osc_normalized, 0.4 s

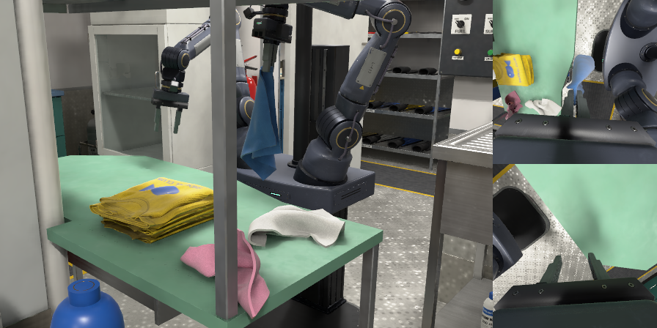R 322 -277 963, 15 -9 -99, 85 -50 17, 51. L 272 105 1170, 18 0 -98, -98 2 -18, 4. Base. Camera 1330 992 1267, -71 -65 -26, -67 74 0

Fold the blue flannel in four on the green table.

[-0.005, -0.007, 0.000, 0.004, -0.002, 0.000, 0.08, -0.006, -0.009, 0.002, 0.000, 0.000, 0.000, 1.00, -0.402, -0.637, 0.012]
